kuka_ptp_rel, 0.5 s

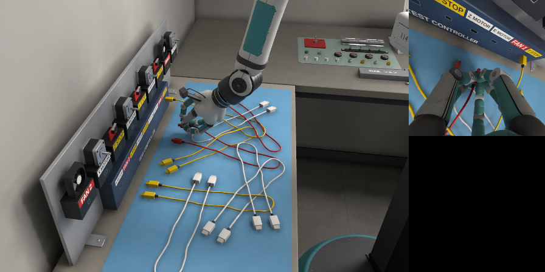R joints 18 65 102 21 -32 102, 651 -236 47, 58 -38 -72, -71 -68 -21, 6, tips 0 -9 143, 8 -3 142, 6 7 143, -2 14 144, -11 -8 144. Torso joints 896. Camera 723 708 688, -10 -80 -59, -99 14 -1

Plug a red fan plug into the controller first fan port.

PTP_REL {A1 10.75, A2 3.89, A3 -7.94, A4 -27.70, A5 -1.96, A6 10.81}
GRIP(8.7)
